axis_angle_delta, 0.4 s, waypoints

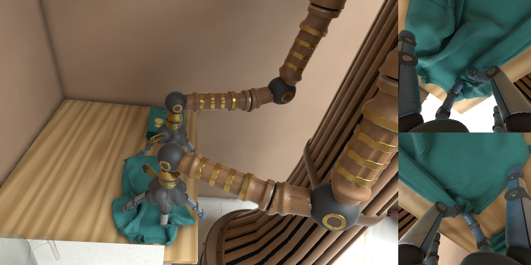R 531 -76 28, 3 3 -100, 13 -99 -3, 1, tips 0 -12 175, 129 0 171, 0 9 174, -116 0 177. L 494 197 35, 4 1 -100, 13 -99 0, 21, tips 0 22 177, 137 0 165, 0 -19 177, -134 0 167. Camera 410 694 827, 1 -77 -63, -99 -11 12

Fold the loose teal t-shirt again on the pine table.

right position: 0.1 0.0 0.1; rotation: -0.13 -0.99 -0.02 0.8; gripper: 0.1; thumb: 0.0 0.6 -0.4; index: 0.1 0.0 -0.1; middle: 0.0 -0.8 -0.5; ring: 0.0 0.0 0.0
left position: 0.0 0.0 0.2; rotation: 0.42 -0.91 0.01 0.3; gripper: 3.5; thumb: 0.0 0.5 0.1; index: 0.9 0.0 -0.8; middle: 0.0 -0.8 0.2; ring: -1.2 0.0 -0.9
